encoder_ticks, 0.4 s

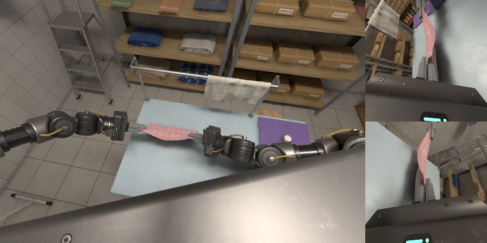R joints 22 49 -85 124 21 -29 -27, 389 -111 176, 61 64 -46, 63 -4 77, 2. L joints 59 40 -98 92 -18 22 -16, 469 81 177, -3 -89 -46, -48 42 -77, 2. Torso joints 938. Base. Head -12 60. Camera 115 -14 797, 49 -10 -87, -21 -98 0
2302,2611,1079,3459,2284,1719,1735,2,2719,2508,928,3098,1845,2301,1868,2,938,0,0,2048,1912,2730

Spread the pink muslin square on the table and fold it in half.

2282,2587,1066,3454,2263,1672,1771,2,2707,2518,908,3126,1815,2250,1888,1,938,0,0,2048,1910,2730
